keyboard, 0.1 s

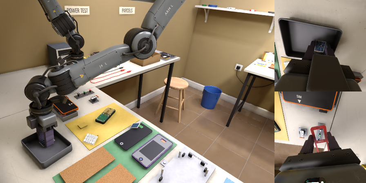R -272 414 808, -1 100 0, -92 -1 40, 46. L -301 491 469, -5 100 -7, -79 0 61, 39. Base. Camera 506, 4 49 87, 100 -8 0

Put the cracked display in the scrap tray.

R> x10 L> z7
